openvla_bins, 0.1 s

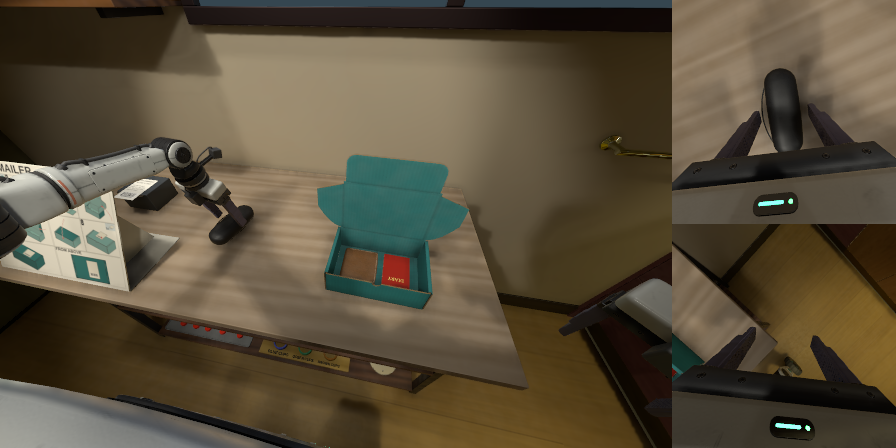R 418 212 341, 24 61 76, 42 64 -64, 103. L -340 -21 715, 10 53 84, 92 28 -28, 88. Base. Head 12 45. Camera 542, 0 -71 -71

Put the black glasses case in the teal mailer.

128 128 128 128 128 128 204 128 134 134 128 128 128 174 128 128 128 128 128
